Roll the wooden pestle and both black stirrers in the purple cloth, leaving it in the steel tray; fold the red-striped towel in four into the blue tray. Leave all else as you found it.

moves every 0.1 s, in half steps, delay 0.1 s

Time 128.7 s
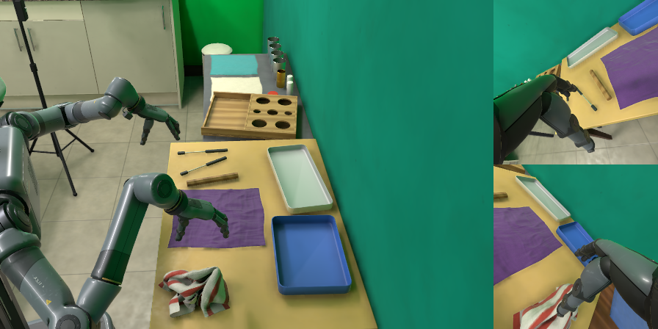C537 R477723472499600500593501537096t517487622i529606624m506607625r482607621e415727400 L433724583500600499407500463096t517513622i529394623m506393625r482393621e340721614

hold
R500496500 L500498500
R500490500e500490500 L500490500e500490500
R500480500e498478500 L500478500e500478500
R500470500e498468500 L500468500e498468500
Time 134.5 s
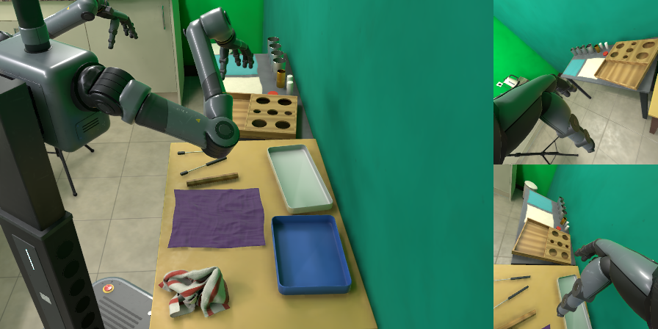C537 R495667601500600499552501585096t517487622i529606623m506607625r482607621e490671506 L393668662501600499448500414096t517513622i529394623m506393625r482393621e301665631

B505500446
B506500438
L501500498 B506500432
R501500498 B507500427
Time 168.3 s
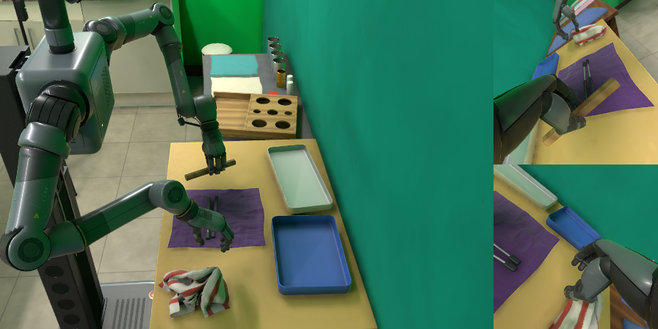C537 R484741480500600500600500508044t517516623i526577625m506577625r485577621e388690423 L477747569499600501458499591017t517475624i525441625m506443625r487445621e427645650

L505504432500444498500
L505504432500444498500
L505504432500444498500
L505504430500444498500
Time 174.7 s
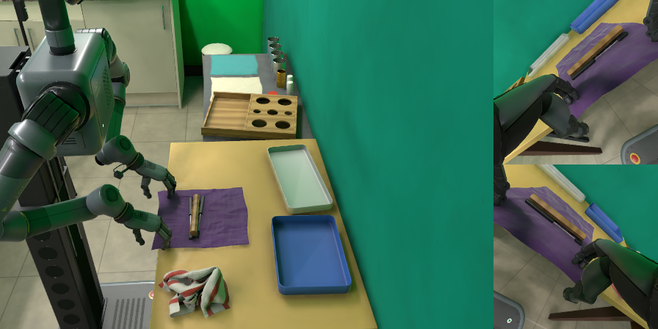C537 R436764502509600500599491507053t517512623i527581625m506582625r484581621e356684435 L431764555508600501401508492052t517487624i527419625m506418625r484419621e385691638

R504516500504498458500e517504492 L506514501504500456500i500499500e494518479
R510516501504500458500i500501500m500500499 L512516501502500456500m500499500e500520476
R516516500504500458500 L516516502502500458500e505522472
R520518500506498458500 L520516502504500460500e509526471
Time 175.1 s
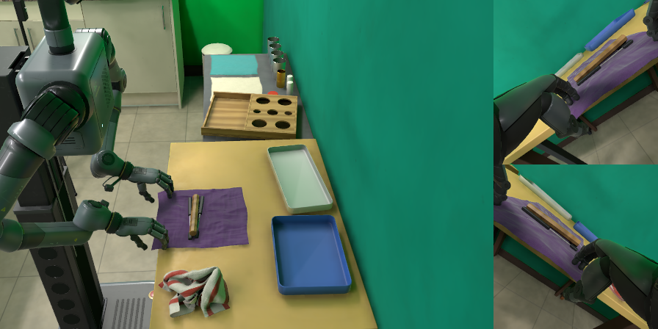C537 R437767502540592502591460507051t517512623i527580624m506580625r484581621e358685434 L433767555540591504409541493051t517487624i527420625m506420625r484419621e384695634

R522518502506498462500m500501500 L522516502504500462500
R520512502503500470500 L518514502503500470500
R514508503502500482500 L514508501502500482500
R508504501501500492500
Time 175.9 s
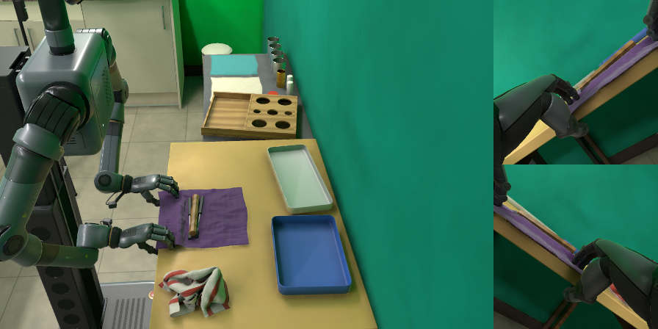C537 R443770503567574505574433506052t517512623i527581625m506581624r484581621e368694436 L439770556567574505426567494052t517487624i527419625m506419625r484419621e386701626

hold
L500502502
Ri500499500
L502502502
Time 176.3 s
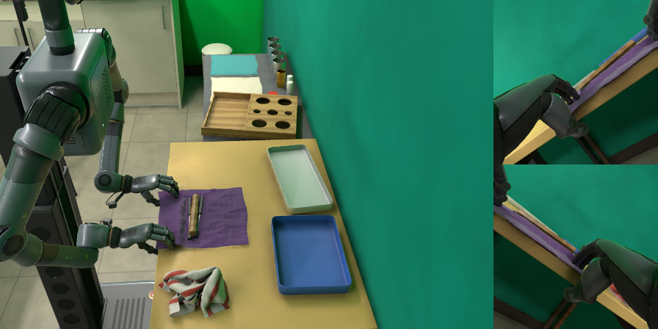C537 R443770503567574505574433506052t517512623i527581625m506581624r484581621e368694436 L439770556567574505426567494052t517487624i527419625m506419625r484419621e386701626

hold
hold
hold
R498494500t500504500i500496500m500496500r500496500 L498496500t500497500i500504500m500504500r500504500
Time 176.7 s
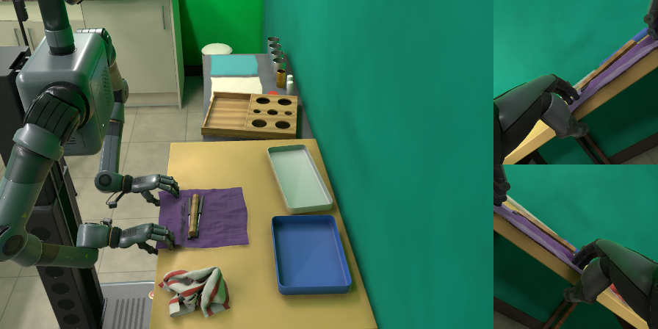C537 R443770503567574505574433506052t517512623i527581625m506581624r484581621e368694436 L439770556567574505426567494052t517487624i527419625m506419625r484419621e386701626

R496490502t500505500i500495500m500495500r500495500 L496490500t500496500i500505500m500505500r500505500
R496490502i500495500r500495500 L496488500t500495500i500505500m500505500r500505500
R494494499t500504500i500495500m500495500r500495500 L496492500t500496500i500505500m500505500r500506499
R494494499t500504500i500495500m500495500r500495500 L494496499t500496500i499506500m500505500r501506499
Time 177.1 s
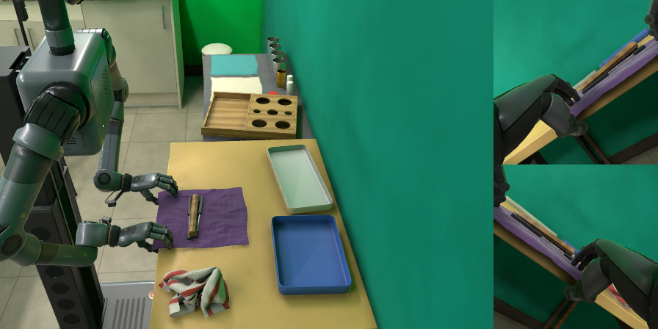C537 R443768503567574505574433506044t517516623i526577625m506577624r485577621e367693435 L438768556567574505426567494045t517484624i526423625m506423625r485423621e386701627

R496494500i500495500r500495500 L494496497t500496500i499506500m500505500r500506500
R496496500t500503500i500495500m500495500r500495500 L496494500t500495500i499506500m500505500r500505500
R496496500t500503500i500495500m500496500r500495500 L496494500t500495500i499506500m500505500r500504500
R494496499t500504500i500495500m500495500r500495500 L494496499t500494500i499506500m500506500r500505500
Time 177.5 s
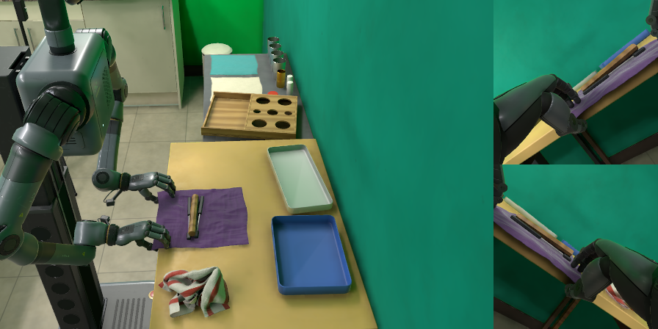C537 R442767503567574505574433506035t517520623i526571625m506572624r485571621e366692434 L437767556567574505426567494034t517480624i526430625m506429625r485430621e385700628

R494496499t500504500i500495500m500495500r500494500 L494496499t500494500i499506500m500506500r500505500
R496494500t500504500i500495500m500495500r500495500 L496496500t500494500i499506500m500506500r500505500
R496494500t500504500i500495500m500495500r500494500 L496496500t500494500i499506500m500506500r500505500
R496496500t500504500i500495500m500495500r500494500 L496494500t500494500i499506500m500506500r500505500
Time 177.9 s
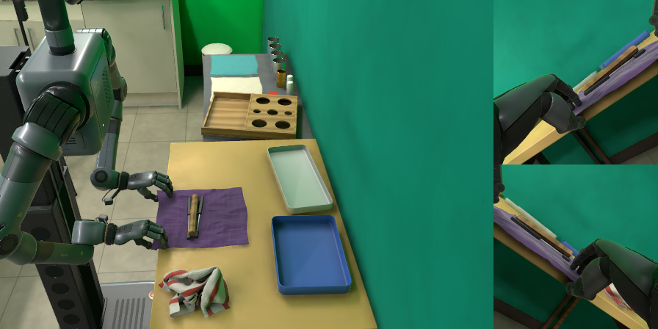C537 R441766503567574505574433506025t517524623i525565625m506566624r486564621e366691434 L436766556567574505426567494021t517473624i525437625m506436625r486436621e384700628

R496496502t500504500i500495500m500495500r501494500 L496494500t500494500i499507500m500506500r500505500
R494494501t500504500i500495500m500495500r501494500 L496494500t500498499i499507499m500506499r500505500
R494494499t500504500i500495500m500495500r501494500 L496496500i499507499m500506499r500505500
R496496500t500504500i500495500m500495500r501494500 L496496500i499506499m500506499r500505500
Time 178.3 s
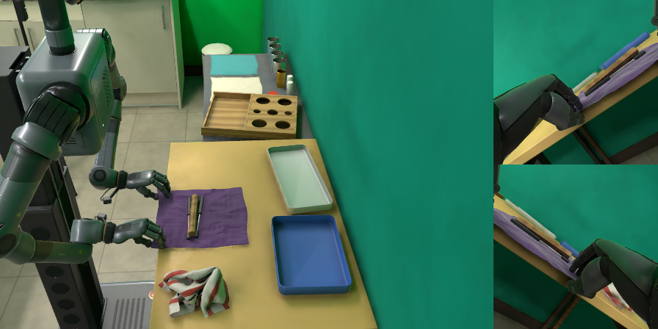C537 R439765503567574505574433506015t517528623i525559625m506560624r486558621e365690433 L435765556567574505426567494007t517468624i524445625m506443625r486442621e384700629

R496496500t500504500i499495500m500495500r501494500 L496496500i500505500m500505500r500505500
Rt500505500i499494500m500495500r501494499 L496498500i500504499m500504500r500505500
R498500500t500505500i499494500m500495500 Lm500504500r500505500
Rt500505500i499494499m500495500 Lt500496500m500501500r500505500
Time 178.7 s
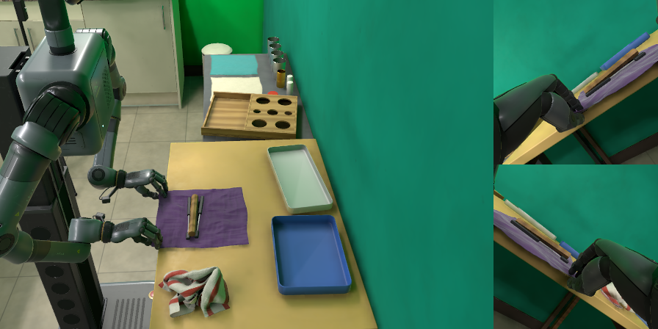C537 R439764503567574505574433506004t517533623i524553625m506554625r487550621e365690433 L434764556567574505426567494002t517468623i524451624m506449624r487447621e383699629

Rt500505500m500495500r500499500 Lt500491498i500502499m500501499
Rt500505500 Lt501486497i500504499m500502499
Rt500506500 Lt501486496i500505498
Rt500507499
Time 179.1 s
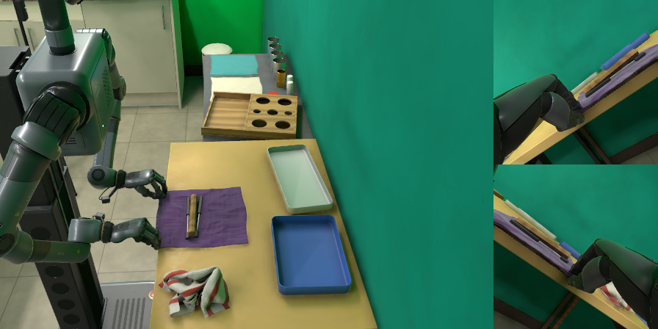C537 R438764503567574505574433506000t517536624i524550625m506549625r487548621e365690433 L434764556567574505426567494000t517467624i523453624m506451624r487452621e383699629

Ri500496499m500497499 Li499508497m500502499
Rt501511497i499493498m500496498
Rt502515495i499490497m500494497
hold
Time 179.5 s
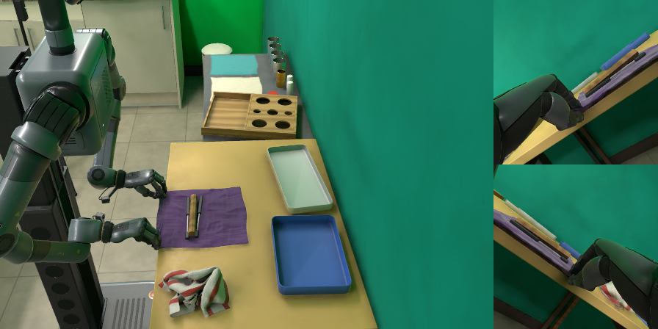C537 R438764503567574505574433506000t516537625i524550625m506549626r487548621e365690433 L434764556567574505426567494000t517465623i524451624m506452623r487452621e383699629

hold
R508486501501500506500t502515495 L508486501499500506500
R516472504501500512500 L516470500499500510500
R524456504498500516500 L526456501498500516500t501488497
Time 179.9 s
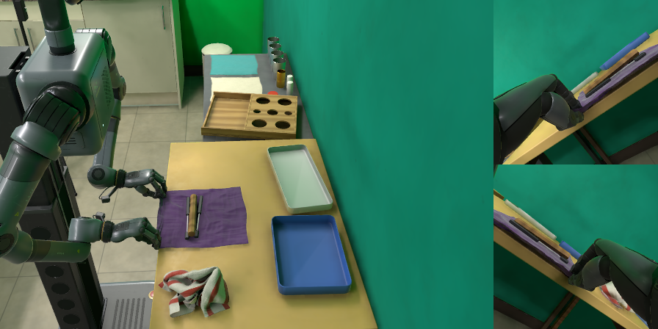C537 R439763503566575505575434506000t516538624i524549624m506548625r487548621e364689432 L435763556566575505425566494000t517465623i524452624m506453623r487452621e383699630

R532446505498502520500 L534446499498500522500e517472534
R542448506497502526500 L540446500497500526500
R550454505497500530500 L548454503497500530500m500502500
R558462504497500536500 L558464504497500536500
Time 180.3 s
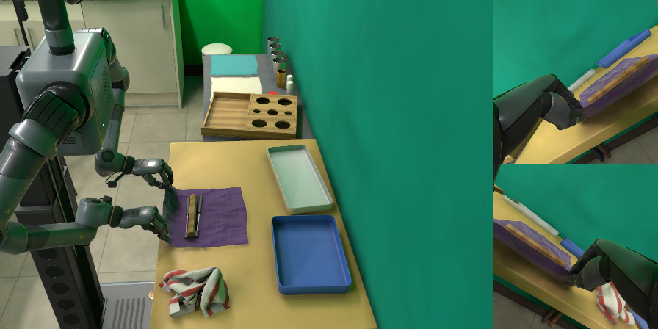C537 R446753504553585504585447506000t516538624i524549624m506548625r487548621e360684431 L441753556553585504415553493000t517464623i524451624m506452623r487452621e386693636

R566470502496502540500 L564472504496500540500m500503499
R574480503496502542500e536558540 L570480505496500544500t501488496e547486511
R576494505496500546500e584572522 L572492505495500548500e560490504
R574508505497500550500 L574506503495500548500e565494496
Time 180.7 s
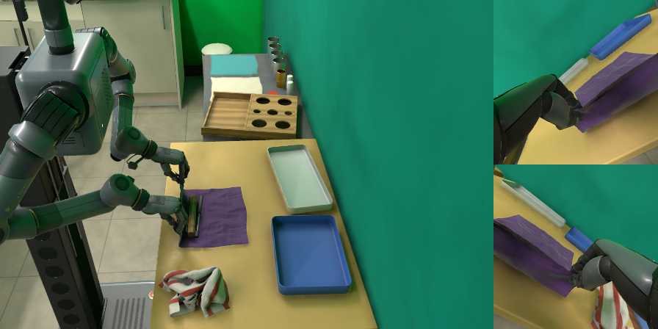C537 R459747504526597502596474506000t516538624i524549624m506548625r487548621e360691439 L454747557525597502404525492000t517464624i524452624m506453624r487452621e393690640

R568520505497500552500 L570516503495500548500
R562528506495498550500 L562524504495500548500
R556530507496498546500 L554532505496500546500
R546536504496500540500 L544536504496500540500
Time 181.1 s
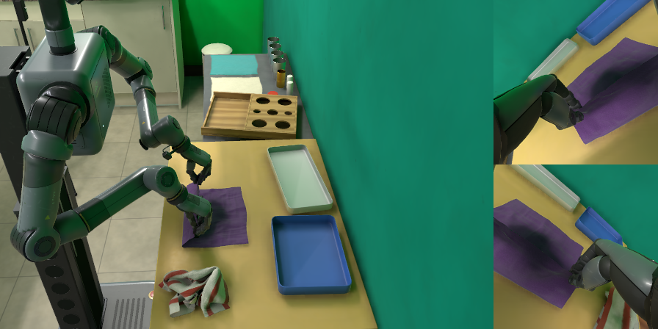C537 R473751505488599500599512507000t516538624i524549625m506548625r487548621e385705446 L468751558489599499401488493000t517464623i524452624m506453624r487452621e408689638

R532540501497502532500 L532540503497500532500
R520538500500502524500 L520538502498500524500
R512530501500500516500 L510530501498498518500
R504518500499500510500 L504518500499498510500
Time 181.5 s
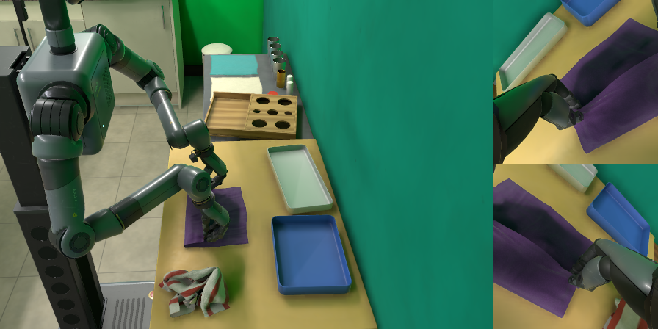C537 R480759506463593498593537507000t516538624i524549625m506548625r487548621e401709452 L475759558464593497407463493000t516464623i524452624m506453624r487452621e417689633

R502506500
hold
hold
hold
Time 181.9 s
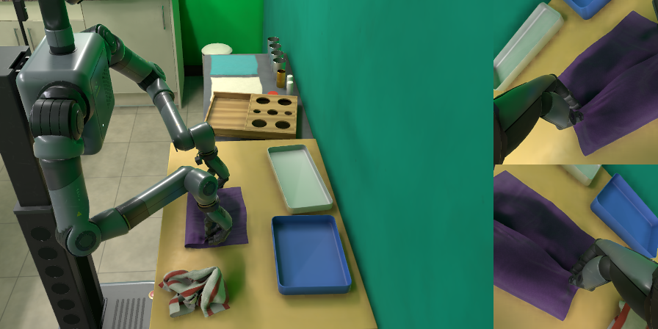C537 R480761507459591497591541507000t516538624i524549625m506548625r487548621e404710454 L476761558459591497409459493000t516464623i524452624m506453624r487452621e419690632

hold
R502500500t502513496i499493498m500497498r500501500 L504500500t501490497i499506498m500501500r500499500
R506498501t501501499i500504501m500507500r499508501 L506498501t501499499i501493502m500491501r499489501
R508496501t501486500i502517502m500518501r498523501 L508498501t500513500i502480501m500476502r498479501
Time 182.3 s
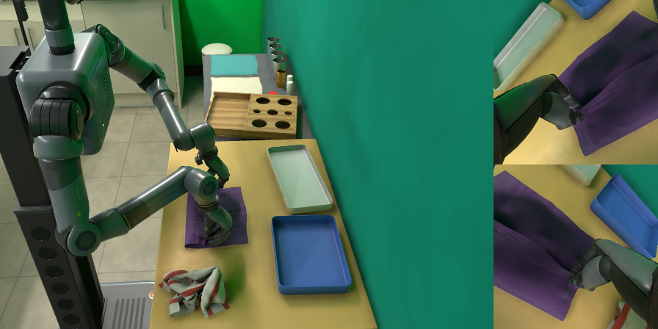C537 R480761507459591497591541507000t516539624i524550625m506549626r487548621e404710454 L476761558460591497409459493000t516464623i524451624m506453624r487452621e419690631

R508496501t501478500i502524500m500525499r497528501 L508498501t500519500i503472501m500474502r498477501
R508498499t501478500i502522500m500520500r498520500 L508498501t500519501i502477499m500483500r499484500
R508498499t500487500i501514499m500511499r499511499 L508496501t500511500m500489499r499492499
R512492501500500498500t500495499m500506499 L512490499500500498500r499493499
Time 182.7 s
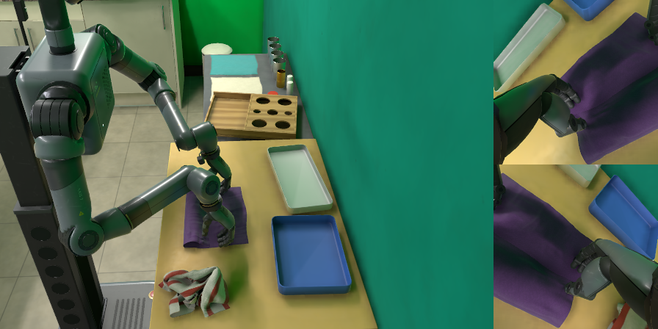C537 R482760507459591497591541507037t517519624i526573626m506573625r485575622e405710454 L478761559459591497409459493038t517481624i526426625m506428626r485429622e420690631

R518486502501500494500 L520484500501502494500
R528480503499500490500 L530480503501502490500
R536476501500500484500m500501500 L536478505501500486500
R538478502503500474500 L538480506502500476500
